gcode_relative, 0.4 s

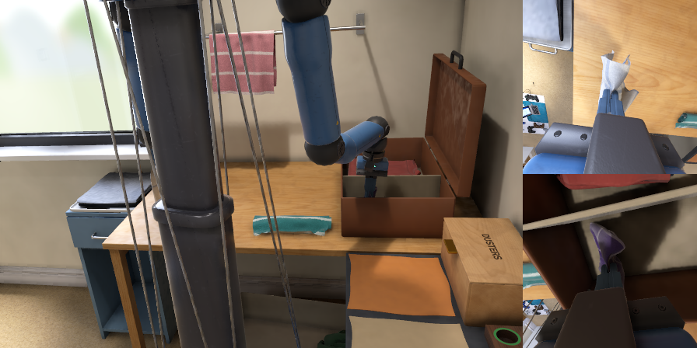R 454 -300 869, -1 8 -100, 21 -97 -8, 3. L 426 478 933, 1 -5 -100, 21 -98 5, 3. Base. Camera -895 -507 1516, 85 37 -38, 37 -93 -8

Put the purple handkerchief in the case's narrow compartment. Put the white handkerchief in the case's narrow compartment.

T1 G91 G1 X1.3 Y-7.7 Z-5.6 A0.8 B0.0 C0.0 S4.3
T2 G91 G1 X0.0 Y0.0 Z0.0 A0.0 B0.0 C0.0 S0.2
